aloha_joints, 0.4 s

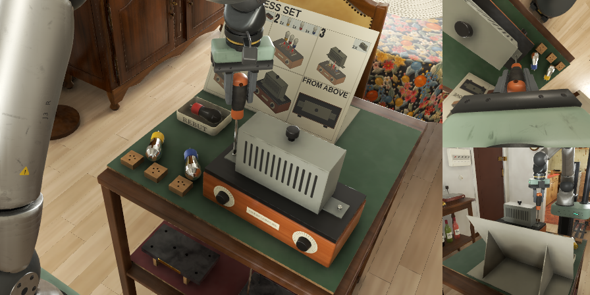R joints -8 26 -18 90 9 65 -54, 575 -47 261, 0 0 -100, -67 74 0, 31. Torso joints 526. Camera -85 -407 794, 64 38 -67, 54 -84 3
[-0.146, 0.454, -0.316, 1.574, 0.151, 1.135, -0.939, 0.29, 0.526]

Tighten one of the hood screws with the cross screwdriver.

[-0.295, 0.487, -0.519, 1.579, 0.255, 1.138, -0.080, 0.20, 0.525]
